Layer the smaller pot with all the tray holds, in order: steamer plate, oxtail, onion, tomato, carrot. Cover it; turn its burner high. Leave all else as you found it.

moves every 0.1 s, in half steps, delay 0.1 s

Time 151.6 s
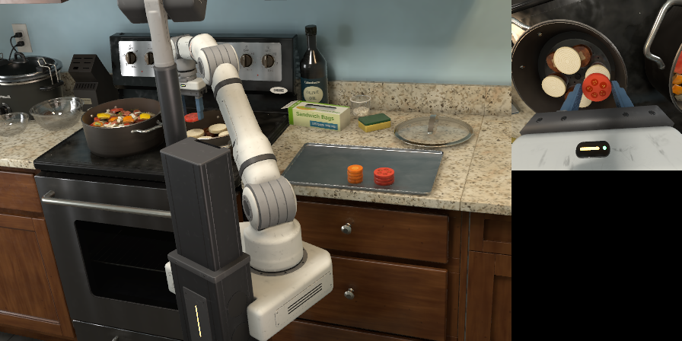C525 R432703782501600500413501549055e464636696

hold
hold
hold
R500516500
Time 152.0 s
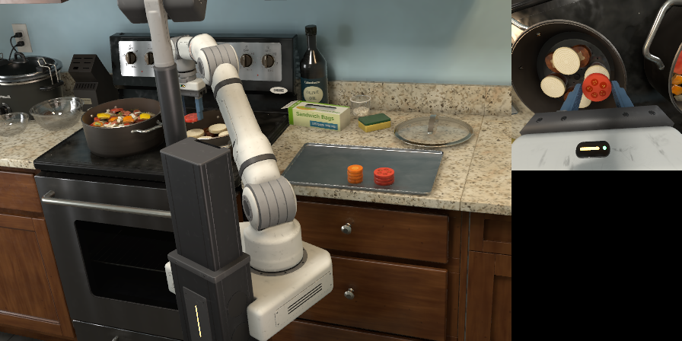C525 R432703782500600500413500549055e464635696

R500534500
R500544500
R502542499
R502536499
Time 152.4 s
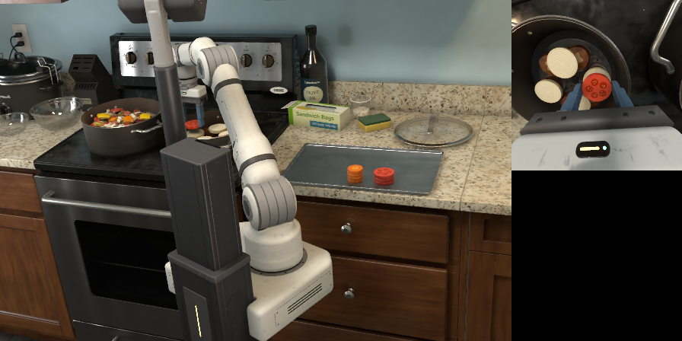C525 R432711782500600500413500549055e464636697

R500528500500500500510
R500514500
hold
hold
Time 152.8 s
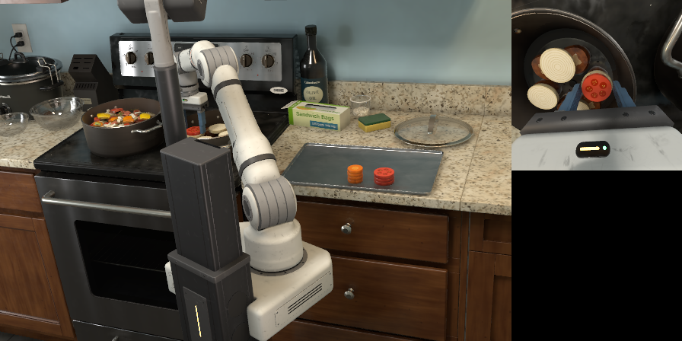C525 R432714782500600500413500549065e464637697

hold
hold
R501470498
R507444494
R538438478
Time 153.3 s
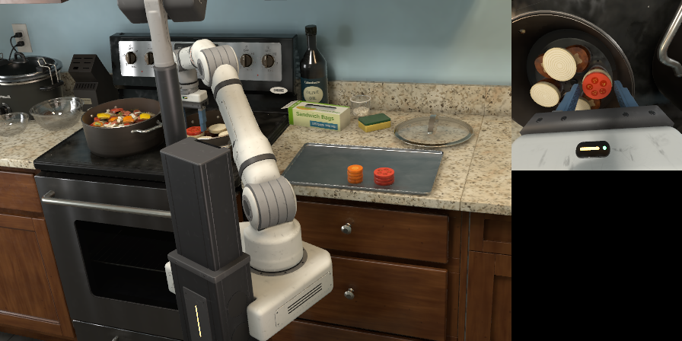C525 R432709782500600500413500549065e465635696

R570450459
R589464446500498500500
R593476443
R593486443
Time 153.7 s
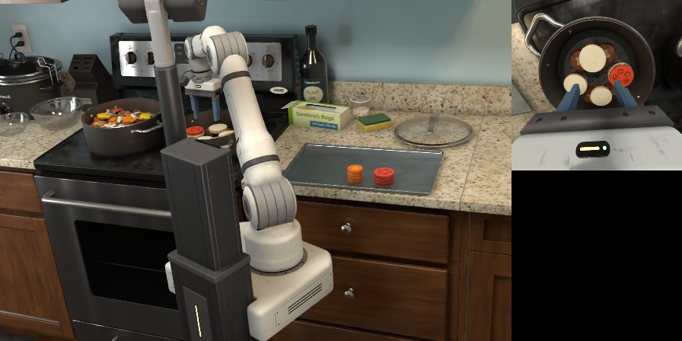C525 R447701773500600500413500548065e472626688

R595490442
R596490442
R596492442
R595494442
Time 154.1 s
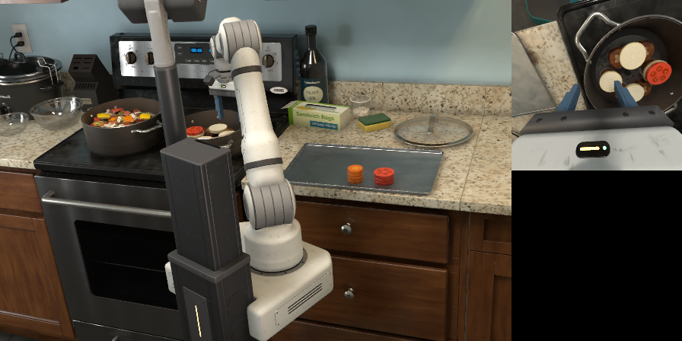C525 R470699759500600500413500548065e484614671

R595496442500498500503
R595498442
R595498442
R595498444
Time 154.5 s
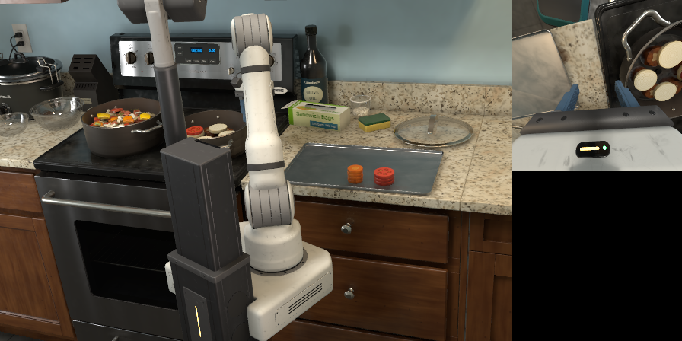C525 R488699748499600501412499548068e489610662

R597498444
R596500442
R595500442
R595500442
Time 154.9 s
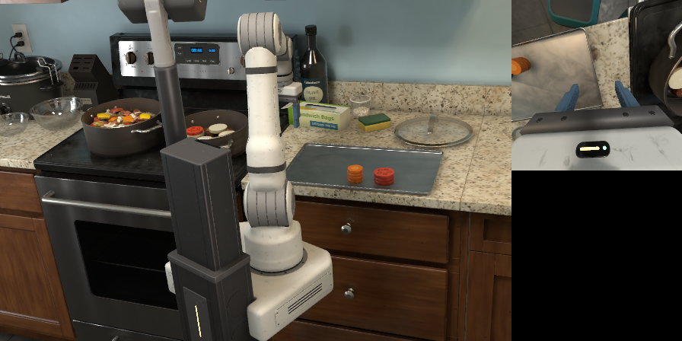C525 R510699734500600501412499548068e495606649

R597500444498498499500
R597502444
R595504444
R595506444
